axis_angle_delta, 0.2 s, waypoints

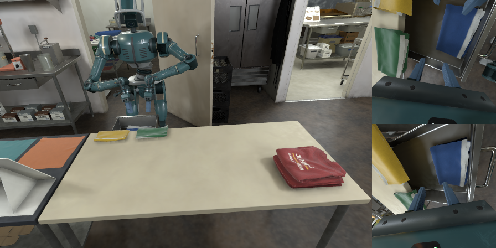R 423 -33 843, 43 15 -89, -90 2 -43, 44. L 425 93 846, 42 -13 -90, -91 -2 -42, 44. Base. Camera 1708 356 1524, -85 0 -53, 2 100 -5

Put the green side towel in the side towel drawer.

right position: 2.1 3.7 0.6; rotation: 0.02 -1.00 -0.06 15.5; gripper: 4.7
left position: 2.0 3.7 0.5; rotation: 0.02 -1.00 0.08 15.4; gripper: 5.0
base: 0.0 0.0 0.0
